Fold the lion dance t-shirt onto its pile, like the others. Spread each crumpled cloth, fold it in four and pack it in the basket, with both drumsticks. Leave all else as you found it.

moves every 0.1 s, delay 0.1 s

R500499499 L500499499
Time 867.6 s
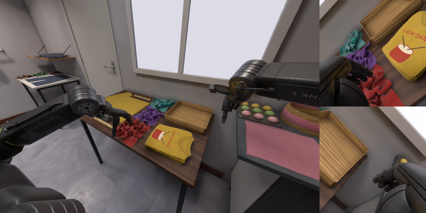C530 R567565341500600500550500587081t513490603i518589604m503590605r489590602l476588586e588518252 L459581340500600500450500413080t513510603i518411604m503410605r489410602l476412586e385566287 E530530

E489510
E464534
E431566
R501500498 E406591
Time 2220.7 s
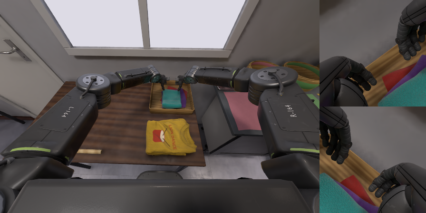C554 R531632384481598499493500600047t513509604i518569605m503569605r490569602l477571592e580557304 L508632385525597495481500402046t513490604i518431605m504431605r489431602l477429592e445567310 E500554

R500517497503501500500 L500516497503501500500e506509498
R500519497503501500500 L500519497503501500500e508511497
R500520497503501500500 L500519497503501499500e508511497
R500518497503501500500 L500517498
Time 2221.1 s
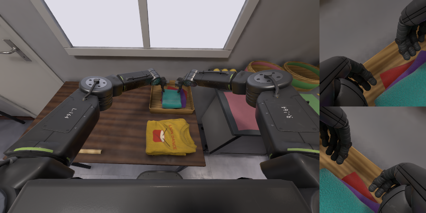C554 R531636384481598501494498600047t513509604i518569605m503569605r490569602l477571592e579560304 L508637385525597497481502402046t513490604i518431605m504431605r489431602l477429592e446569309 E500554

R500515497 L499515498502501500500
R499510497 L500510497
R499505498
L500501497501500500500
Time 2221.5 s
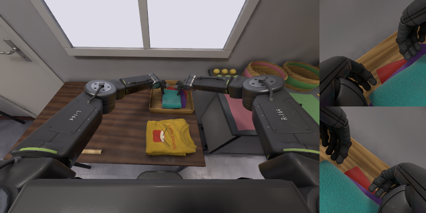C554 R531642384481598504494495600047t513509604i518569605m503569605r490569602l477571592e579564304 L509642385526597499480504402046t513490604i518431605m504431605r489431602l477429592e448572308 E500554

hold
L499499498
hold
Rt500504500i500497500m500498500r500497500l500497500 Lt500497500i500503500m500503500r500503500l500502500
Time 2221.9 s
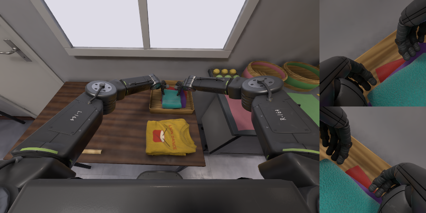C554 R531643384481598504494495600047t513509604i518569605m503569605r490569602l477571592e578565304 L509643385526597500480505402046t513490604i518431605m504431605r489431602l477429592e448573308 E500554

R500499499t500509500i500491500m500492500r500492500l500491500 L500499499t500491500i500509500m500508500r500508500l500508500
R500499500t500512500i500488500m500488500r500488500l500488500 Lt500488500i500512500m500512500r500512500l500511500
R500499501t500502500i500497500m500497500r500495500l500495500 L500499500t500497500i500501500m500501500r500505500l500505500
R499499501t500506499i500498500m500499500r500495500l500496500 L500499501t501490498i500504499m500502499r500505500l500504500
R499499501t500501500i500499500m500498500l500498500 Lt501482495i500509498m500504499r500504500l500504500
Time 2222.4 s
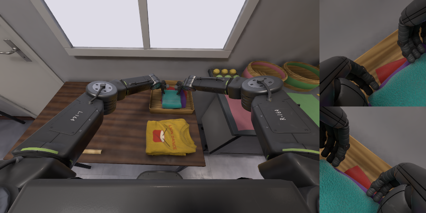C554 R531643384481598504495495600028t513519604i518559605m503559605r490559602l477560592e578565304 L509643386526597499480505402028t513481604i518440605m504440605r489441602l477439592e449573308 E500554

R499499501t500503500i500496500m500495500r500497500l500497500 L500499501t502480494i500512498m500507499
R499499502t500503500i500496500 Lr500503500l500503500
Rt501506499m500499500r500496500l500497500 L500498501t501492498i500506499m500505499r500503500l500504500
R500499502t500501500i500499500m500499500r500499500l501500500 Lt500497500r500504500l500504500
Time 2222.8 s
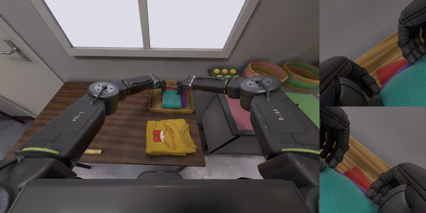C554 R531643385481598504494495600024t513520604i518557605m503557605r490557602l477558592e577565304 L509643386526597499480505402005t514464600i518449603m504444604r489444602l477442592e450574308 E500554

Rt500503500i500498500m500498500r500496500l500496500 L500498501t499501502i500501500m500503500r500504500l500504500
Rt501509498i499495499m500496499r500496500l500496500 Lt499504503i500500501r500504500l500504500
R499499499t500501500i500499500m500499500r500499500l500499500 Lt499506503i500499501r500503500
R499499499t499497501i500502501r500503500l500503500 Lt499506502m500500501r500503500l500503500
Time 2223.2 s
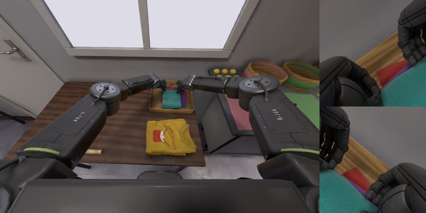C554 R531643386481598504494495600016t513526604i518554605m503555605r490553602l477554592e577565305 L509643387526597499479505402000t514462601i518451603m504448604r489449602l477448592e452574307 E500554

Ri500503501m500502501l500504500 Lt499512503i500494502m500497502r500494500l500495500
Lt499511502i500494501m500496501r500493500
Rt500499500
Ll500497500
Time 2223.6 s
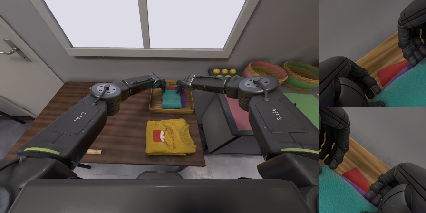C554 R531643386481598504494495600019t512524605i517555606m503555605r490555602l477557592e576565305 L509643388526597500480505402014t513473604i518446605m504446605r489446602l477445592e452574307 E500554

hold
R499497498t500497500i500503500m500503500r500503500l500503500 L499497497t500504500i500496500m500497500r500496500l500495500
R500492498t500492500i500508500m500508500r500508500l500508500 L498491496t500509500i500492500m500492500r500492500l500491500
R500486497500499500500t500492500 L497485495500499500500
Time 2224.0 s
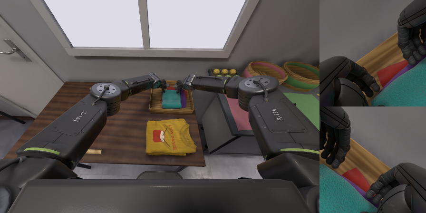C554 R531643386481598504494495600023t512522604i517557606m503557606r490557602l477559592e576565305 L509643388526597500480505402023t512478604i518443605m504443605r489442602l477440592e452574307 E500554

R501480495r500505500 L496480493500498500500
R500478491500498500500 L497478489
R500477484500498500500 L497477482500498500500
R499479477499498500500 L498479474499498500500
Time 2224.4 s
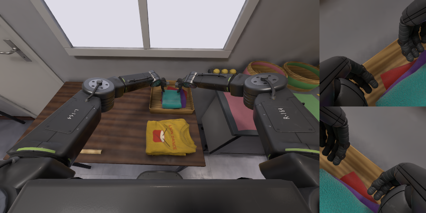C554 R531637385481598504493495600036t512515604i517563606m503564606r490564602l477565592e579562304 L509637386526597500481505402036t512485604i518437605m504436605r489436602l477434592e447570309 E500554

R499482470498498500500 L498482468498498500500
R499485466497497500500e522485491 L499486464497498500500e474483500
R499489463497496500500e521487490 L499490462497497500500e478486500
R499492463497496500500 L499493461497497500500
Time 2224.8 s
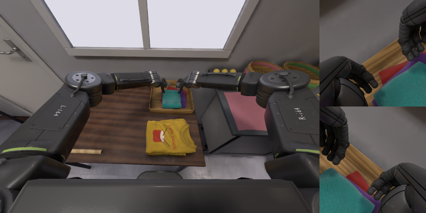C554 R531632377481598502491496600036t512515604i517563606m503564606r490564602l477565592e586558302 L508632377525597499483504401036t512485604i518437605m504436605r489436602l477434592e439564310 E500554

R500495463496497500500 L499496462496497500500
R500498465496498500500 L500498463496498500500
R500501467496499500500 L500500465496499500500
R499503470496500500500 L500502469496500500500
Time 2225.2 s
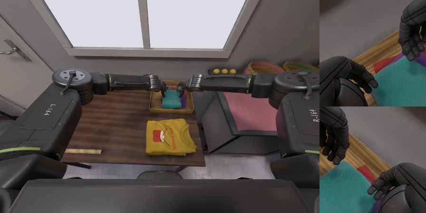C554 R531631366481598498488500599036t512515604i517563606m503564606r490564602l477565592e592555298 L508631366525597497487501401036t512485604i518437605m504436605r489436602l477434592e432561309 E500554

R499504473 L500504473
R499503478497500500500 L499504478497500500500
L500503485
R500501492 L500501491
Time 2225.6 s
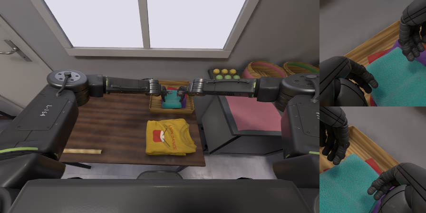C554 R531632359481598495488503599036t512515604i517563606m503564606r490564602l477565592e596556296 L508632359526596494487498401036t512485604i518437605m504436605r489436602l477434592e429562309 E500554

R500500496
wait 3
L499499499500501500500
R499500497499501500500 L499500498499502500500e502496501
R499501495497502500500 L499501497497502500500
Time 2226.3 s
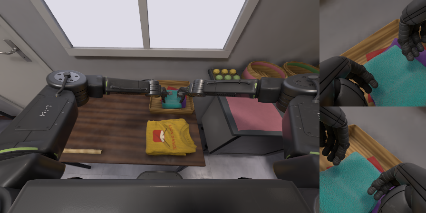C554 R531632357481598494488504599036t512515604i517563606m503564606r490564602l477565592e597556295 L508632357525596493487497401036t512485604i518437605m504436605r489436602l477434592e428562308 E500554

R499502493496502500500 L500502496496503500500
R500503493496502500500e496497503 L500502496496503499500
R500504493496502500500 L500503496496503499500
R500505494496502500500 L499504496496502500500
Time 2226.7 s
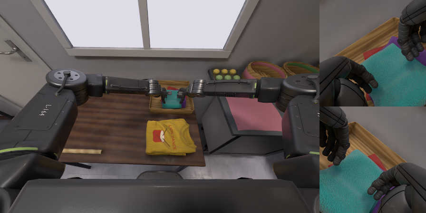C554 R531633356481598491490507599036t512515604i517563606m503564606r490564602l477565592e597556295 L508633356525596489484493402036t512485604i518437605m504436605r489436602l477434592e429561309 E500554

R500506494497502500500 L499506496496502500500
R500506494497502500500 L500506496497502500500
R499506495 L500507496
R499506495498501500500 L500507496498501500500
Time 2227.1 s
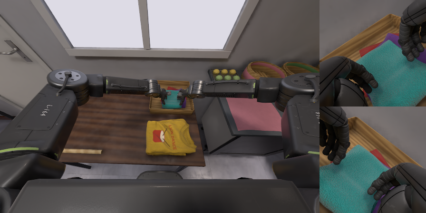C554 R531635354481597488492510599036t512515604i517563606m503564606r490564602l477565592e596556296 L508635355525596485481490402036t512485604i518437605m504436605r489436602l477434592e429562309 E500554

R499507496498500500500 L499507496
R499507497 L499507497498500500500
R500507497 L499507497
R500507498499500500500 L500507498
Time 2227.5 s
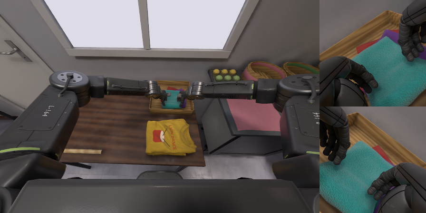C554 R531637353480597486492513599036t512515604i517563606m503564606r490564602l477565592e596557296 L508637355525595483481488403036t512485604i518437605m504436605r489436602l477434592e429563309 E500554

R500507498 L500507498499500500500
R499508498 L500507498
R499507498 L499508498
R499507498 L499508498
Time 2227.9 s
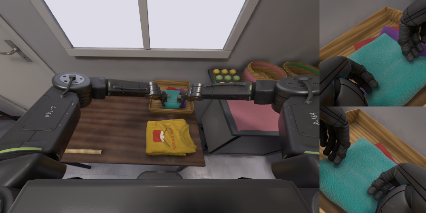C554 R531639353480597485492513599036t512515604i517563606m503564606r490564602l477565592e595558296 L508639354525595482481487403036t512485604i518437605m504436605r489436602l477434592e430564308 E500554

R499507499 L499508498
R500507499 L499507499
R500507499 L499507499
R500507499 L499507499
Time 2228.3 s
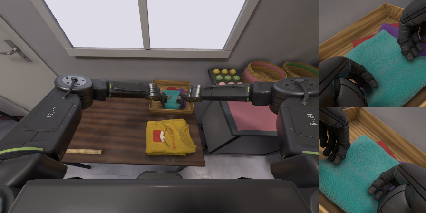C554 R531642353480597485492514599036t512515604i517563606m503564606r490564602l477565592e595560296 L508642354525595482481486403036t512485604i518437605m504436605r489436602l477434592e430566308 E500554

R499505499 L500506499
R499503499
L500501499
hold
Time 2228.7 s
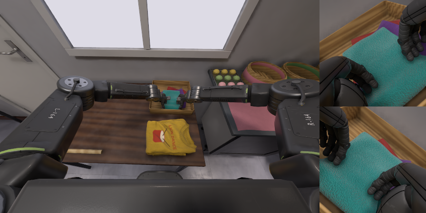C554 R531644353480597485492514599036t512515604i517563606m503564606r490564602l477565592e594561297 L508644354525595482481486403036t512485604i518437605m504436605r489436602l477434592e431567308 E500554

hold
R500501499502500500500t500503500i500496500m500497500r500497500l500497500 L500500499502500500500t500497500i500502500m500503500r500503500l499501500
R500502500503501500500t500506500i500494500m500494500r500495500l500495500 L500501500504500500500t500495500i500505500m500505500r500505500l499503500
R500503500505501500500i500494500r500495500l500495500 L500502500506500500500r500505500l500503500
R499502500506500500500t500505500i500494500m500494500r500495500l500495500 L500502500506500500500t500496500i500504500m500505500r500505500l500504500
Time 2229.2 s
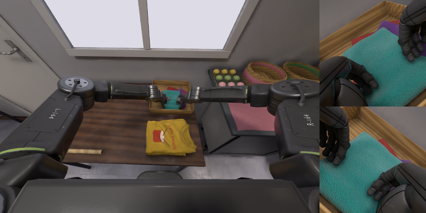C554 R531644353480597486493512599031t512517604i517560606m503561606r490561602l477563592e594562296 L508644354525595483481488403031t512483604i518439605m504439605r489439602l477435592e431568308 E500554

R499501500506500500500t500504500i500494500m500494500r500494500l500495500 L499502500506500500500t500496500i500504500m500505500r500505500l500504500
R499501500505500500500t500504500i500494500m500494500r500494500l500495500 L499501500505500500500i500504500m500505500r500505500l500504500
R499501500504500500500t500504500i500494500m500494500r500494500l500495500 L499500500504500500500t500497500i500504500m500505500r500505500l500505500
R500500500503500500500t500504500i500494500m500494500r500494500l500495500 L499499500503500500500t500496500i500504500m500505500r500505500l500505500
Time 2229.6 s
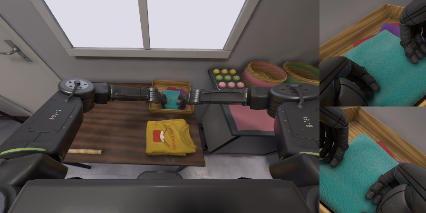C554 R531645354480598491493507599019t513522604i517554606m503554606r490555602l477557592e595564295 L508645355525596488481493402022t512479604i518444605m504444605r489444602l477440592e430569308 E500554

R500499500t500504500i500493500m500494500r500494500l500495500 Li500504500m500505500r500505500l500505500
R500499500t500505500i500493500m500494500r500494500l500495500 L499499500t500496500i500504500m500505500r500505500l500506500
R499499500501500500500t500505500i500493499m500494499r500494500l500495500 Lt500496500i500504500m500505500r500505500l500506500e501497501
R499499500t500505500i500493498m500494499r500494500l500495500e497498503 L500499500t500496500i500505500m500505500r500505500l500506500
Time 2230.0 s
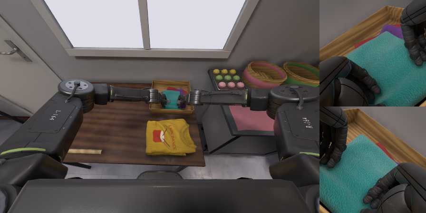C554 R531645354480598494493504600006t513528605i517546606m503546606r490547603l476550592e596565295 L508645355525596491481496402012t513475604i518449605m504451605r489451602l477446592e430570307 E500554

Rt500505500m500494500r500494499l500495500 Lt500496500i500505500m500505500r500505500l500506500
Rt500505500i500497499m500495500r500495499l501494500 Lt500495500i500505500m500505500r500505500l500506500
Rt500506500l501494500 Lt500495500i500505500m500506500r500506500l500506500
Rt500507499 Lt500495500i500505500m500506500l500506499
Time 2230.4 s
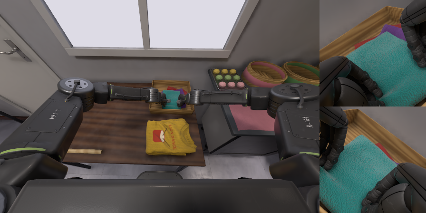C554 R531645354480598495493504600000t512532605i518540605m503540606r490540602l476545592e595564295 L508644355525596491481496402003t513471605i518454605m504456606r489456602l477453592e430569308 E500554

Rt500508499 Lt500493500i500506499
Rt501511496i499495498m501497498 Lt500492499i500505498m500505498
Rt502518492i499490496m501495497 Lt500491497i499504498m500505497
Rt503526489i498485493m501493496 Lt501483494i499507497m501507496
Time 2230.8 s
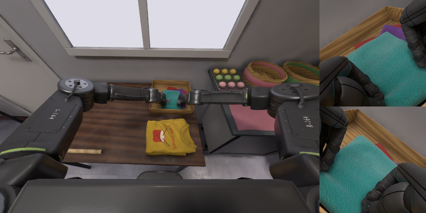C554 R531645354480598495493504600000t512535606i518542605m503539606r490538602l477540592e595563295 L508644355525596491481496402000t513470606i518460605m503458608r489462602l477460591e430568308 E500554

Rt503524490 Lt502477490i498510496m501509495
Ri497487494 Lt502475489i498510495m501510494
R500499499 L499499499t502476489
R500495499 L499495499i496508496m502509495
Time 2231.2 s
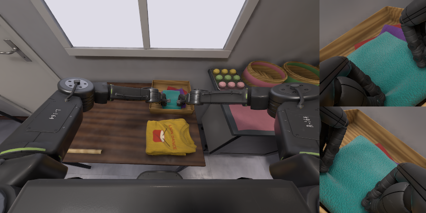C554 R531645354480598495493504600000t511540604i518541605m502538605r490538602l477540592e595563295 L508644355525596491481496402000t512464604i520463604m502459607r489462602l477460591e430568308 E500554

R500490500 L499490500501499499500t503485493
R499483502500500499500 L499484502
R499479504 L499480504
R499476506501500499500 L500477506
